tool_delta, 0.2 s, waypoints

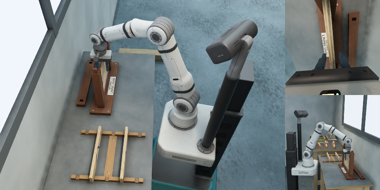R -211 1079 1108, 0 100 0, -100 0 5, 41. Base. Camera 1242, 1 76 65, 100 -1 0

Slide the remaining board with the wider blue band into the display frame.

R500499453499499500500 B500500500
